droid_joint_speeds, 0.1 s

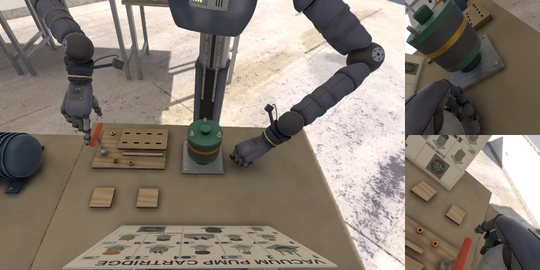R joints 49 65 -71 118 40 -57 48, 489 -251 988, -2 -3 -100, 97 23 -3, 70, tips 15 -12 123, 15 103 124, 6 44 74, -10 40 66, -22 39 59. L joints 19 60 -58 105 72 -36 -37, 384 217 846, 0 1 -100, -41 91 1, 3, tips 18 -33 107, 18 -58 108, 7 -43 67, -10 -40 59, -21 -39 54. Torso joints 838. Base. Camera 865 143 1490, -65 -11 -75, -23 97 6

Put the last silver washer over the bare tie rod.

[0.00, 0.00, 0.00, 0.00, 0.00, 0.00, 0.00, 0.27, 0.000, 0.000, 0.000, 0.000, 0.000, 0.000, 0.000, 0.000, 0.000, 0.000, 0.000, 0.000, 0.000, 0.000, 0.000, 0.00, 0.01, 0.00, 0.03, -0.02, -0.01, 0.03, 1.00, 0.000, 0.000, 0.000, -0.011, -0.010, 0.004, 0.000, -0.010, 0.003, 0.000, 0.000, 0.000, 0.000, 0.000, 0.000, 0.000, 0.000, 0.000, 0.00]
